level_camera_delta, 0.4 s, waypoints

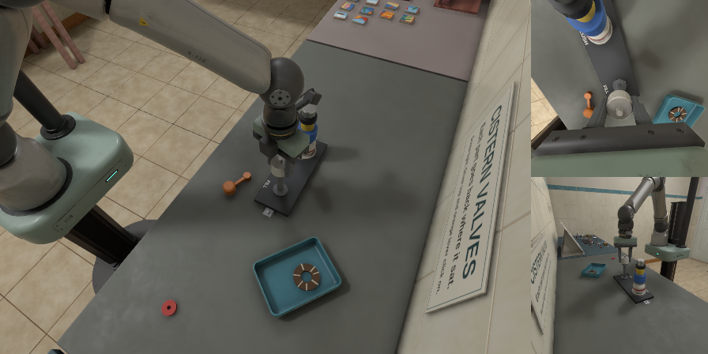R 10 521 375, 0 100 0, 73 0 -69, 41. Camera 646, -4 83 55, 100 4 0

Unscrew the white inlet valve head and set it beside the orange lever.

R500497500500401500490
